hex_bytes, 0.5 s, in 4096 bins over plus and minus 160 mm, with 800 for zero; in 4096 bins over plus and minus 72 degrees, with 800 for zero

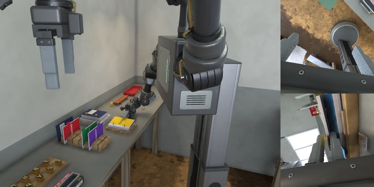R -101 613 1304, -34 19 -92, 7 98 18, 13. L -153 95 401, 0 100 0, -8 0 100, 110. Base. Camera 668, 0 31 95, 100 -2 0

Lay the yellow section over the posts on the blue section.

7FE70D60579379E784E12800800800800800800000800800800
